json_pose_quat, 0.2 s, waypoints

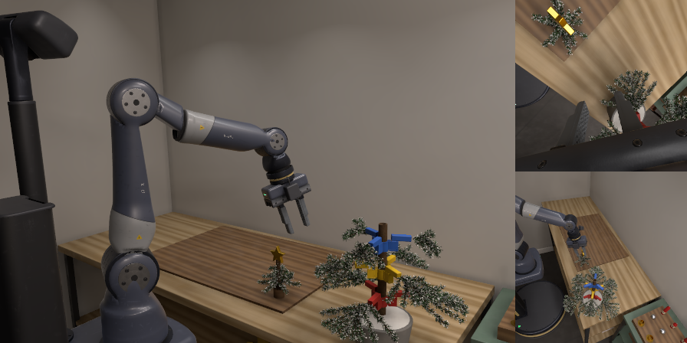R 422 -203 252, 19 -21 -96, 86 -43 27, 38. Base. Camera -466 -814 590, 76 63 -18, 63 -77 -4
{"arm": {"position": [0.422, -0.203, 0.252], "rotation": [0.142, 0.845, 0.515, 0.027], "gripper": 0.038}, "base": [0.000, 0.000, 0.000]}

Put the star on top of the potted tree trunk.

{"arm": {"position": [0.437, -0.164, 0.223], "rotation": [0.136, 0.793, 0.593, -0.018]}}
